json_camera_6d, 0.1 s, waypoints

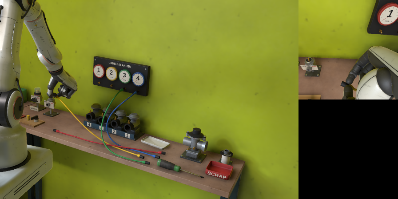R -457 -10 1686, -45 76 47, 70 -2 71, 0, tips 23 53 154, 26 78 157, 9 64 89, -15 61 79, -31 60 72. Base. Camera 724, 7 -95 -32
{"arm": {"position": [-0.457, -0.010, 1.686], "rotation": [-0.550, -0.653, 0.521, 0.701, -0.022, 0.713], "gripper": 0.000, "thumb": [0.023, 0.053, 0.154], "index": [0.026, 0.078, 0.157], "middle": [0.009, 0.064, 0.089], "ring": [-0.015, 0.061, 0.079], "little": [-0.031, 0.060, 0.072]}, "base": [0.000, 0.000, 0.000]}

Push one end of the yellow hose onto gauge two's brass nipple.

{"arm": {"position": [-0.427, -0.052, 1.664], "rotation": [-0.383, -0.652, 0.654, 0.833, 0.063, 0.550], "gripper": 0.000, "thumb": [0.028, 0.075, 0.142], "index": [0.031, 0.055, 0.141], "middle": [0.009, 0.064, 0.089], "ring": [-0.015, 0.062, 0.079], "little": [-0.030, 0.059, 0.072]}, "base": [0.000, 0.001, 0.000]}
